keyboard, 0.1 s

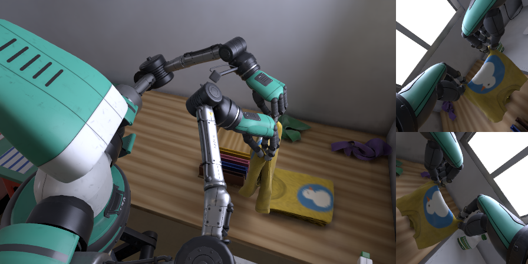R 144 536 553, 24 97 -8, 96 -23 17, 0, tips 10 38 124, 22 50 126, 8 55 129, -13 47 122, -28 49 110. L 186 537 675, 23 97 -9, -67 23 71, 0, tips 15 -50 120, 24 -59 127, 4 -41 122, -13 -47 121, -27 -49 109. Base. Camera 1680, -2 65 76, 100 3 0

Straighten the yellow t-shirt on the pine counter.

-
